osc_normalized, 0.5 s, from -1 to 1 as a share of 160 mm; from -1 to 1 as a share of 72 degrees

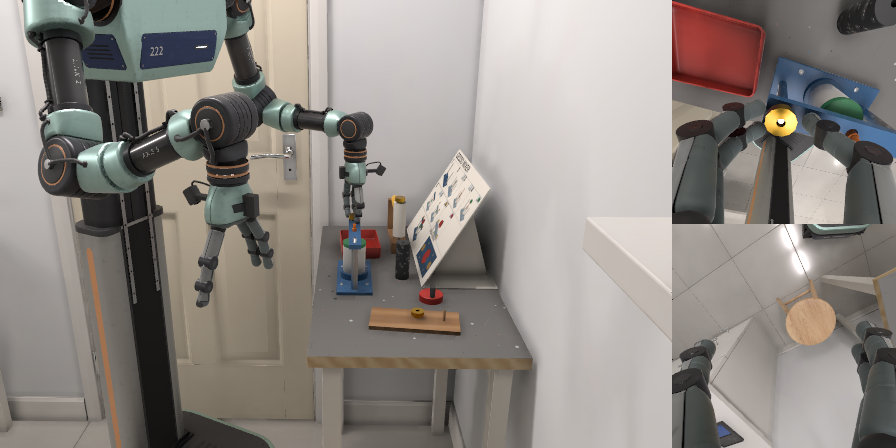R 493 -346 293, 0 0 -100, 0 100 0, 126, tips 0 -75 146, 12 74 147, -12 74 147. L 355 364 152, 0 0 -100, 64 -76 0, 34, tips 0 26 145, 12 -25 147, -12 -25 147. Base. Camera 1002 -1008 672, -43 84 -34, 89 46 0

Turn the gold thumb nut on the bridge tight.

[0.000, 0.000, 0.000, 0.000, 0.000, 0.000, -1.00, 0.000, 0.000, 0.000, 0.000, 0.000, 0.000, 0.000, 0.000, 0.000, 0.002, 0.005, 0.002, 0.000, 0.001, 0.347, 0.57, 0.000, 0.001, 0.006, 0.000, 0.004, 0.002, 0.000, 0.005, 0.002, 0.000, 0.000, 0.000]
